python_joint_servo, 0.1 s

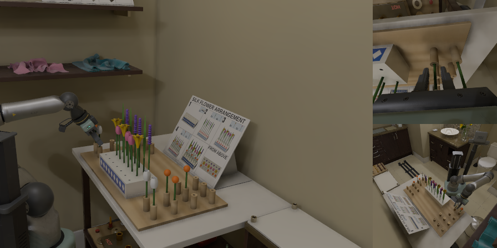R joints 100 -64 60 123 56 66 -8, 449 -29 88, 37 -38 -85, 72 70 0, 26. Torso joints 320. Camera -920 -733 670, 93 21 -31, 24 -97 4
arm.servo_j([1.749, -1.109, 1.048, 2.147, 0.971, 1.148, -0.136])
arm.gripper.move(0.026)
torso.move(0.320)

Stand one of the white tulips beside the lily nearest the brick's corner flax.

arm.gripper.move(0.000)
